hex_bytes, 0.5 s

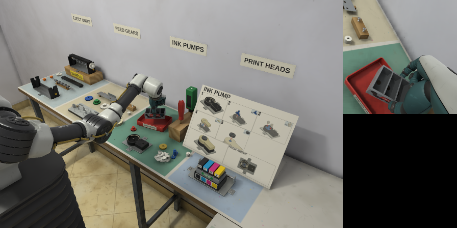R -95 723 1113, 0 100 0, 7 0 100, 32, tips 14 16 124, 14 80 125, 7 45 63, -10 43 56, -22 42 51. Base. Camera 803, -1 55 83, 100 2 0

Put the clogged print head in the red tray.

8378078F480F82C81CD47800800800800800800800800800800800800800800800800800800
